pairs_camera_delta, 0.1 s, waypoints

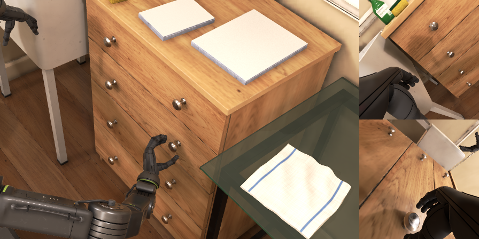R -31 88 1506, 76 -43 49, -60 -75 28, 50, tips 13 8 104, 18 71 105, 3 71 105, -10 71 102, -23 72 92. L -475 -247 1528, -8 69 72, -76 43 -49, 81, tips 13 10 103, 18 -89 104, 3 -90 105, -11 -90 102, -24 -88 86. Camera 1214, 8 -68 -72

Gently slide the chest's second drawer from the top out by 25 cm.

R: position x=+15 y=-8 z=+9 rotation rx=+0.0 ry=+0.0 rz=+0.4 grip=-2 thumb thumb_x=+0 thumb_y=+1 thumb_z=+0 index index_x=+0 index_y=-2 index_z=+0 middle middle_x=+0 middle_y=-1 middle_z=+0 ring ring_x=+0 ring_y=+0 ring_z=+0 little little_x=+0 little_y=+0 little_z=+0 | L: position x=+0 y=+0 z=+0 rotation rx=+0.0 ry=+0.0 rz=+0.0
